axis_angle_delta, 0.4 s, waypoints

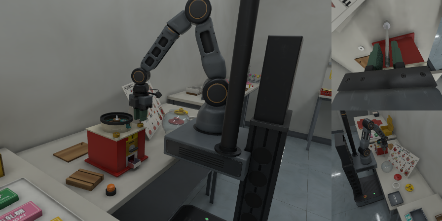R 354 123 150, -1 0 -100, -99 11 1, 22. Base. Camera -221 855 464, 50 -82 -29, -85 -53 5

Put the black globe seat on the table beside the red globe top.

position: 0.0 0.3 5.5; rotation: -0.40 0.06 -0.92 1.1; gripper: 3.2
base: 0.0 0.0 0.0
